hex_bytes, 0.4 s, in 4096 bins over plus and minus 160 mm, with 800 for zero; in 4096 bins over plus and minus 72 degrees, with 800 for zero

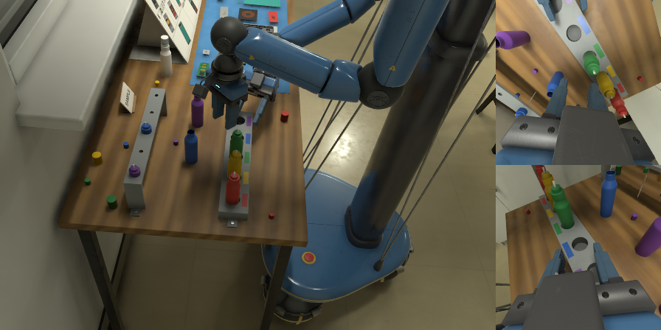R 60 823 921, -33 50 -80, -93 0 38, 50. L 3 731 810, 0 100 0, 66 0 -75, 36. Base. Camera 891, 6 74 67, 100 -8 0

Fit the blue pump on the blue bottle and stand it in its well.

7F87FF7FA80080080077863C6337E48038053BF9D2800800800
